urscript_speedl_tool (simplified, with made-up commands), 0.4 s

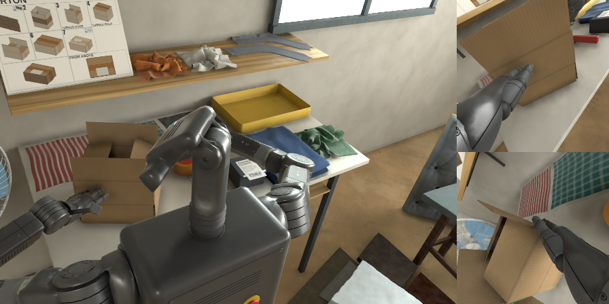R -149 821 1023, -65 16 -74, -61 48 63, 29, tips 56 104 75, 27 144 96, 4 150 106, -18 145 97, -40 122 87. L -304 875 778, 24 96 17, 8 16 -98, 28, tips 55 -104 74, 27 -144 97, 4 -151 106, -18 -145 97, -40 -123 85. Base. Camera 1805, 6 60 80, 99 -10 0

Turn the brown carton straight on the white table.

right: speedl(in_tool([-0.041, -0.065, 0.029, -0.24, 0.12, 0.04]), a=5)
right: rq_move(178)
right: set_thumb([0.000, 0.000, 0.000])
right: set_index([0.000, 0.000, 0.000])
right: set_middle([0.000, 0.003, -0.005])
right: set_ring([0.000, 0.000, 0.000])
right: set_little([0.001, -0.001, 0.000])
left: speedl(in_tool([-0.048, -0.016, -0.010, -0.07, 0.03, 0.24]), a=5)
left: rq_move(178)
left: set_thumb([0.000, 0.000, 0.000])
left: set_index([0.000, 0.000, 0.000])
left: set_middle([0.002, -0.001, -0.002])
left: set_ring([0.000, 0.000, 0.000])
left: set_little([0.000, 0.000, 0.000])
set_base([0.000, 0.000, 0.000])
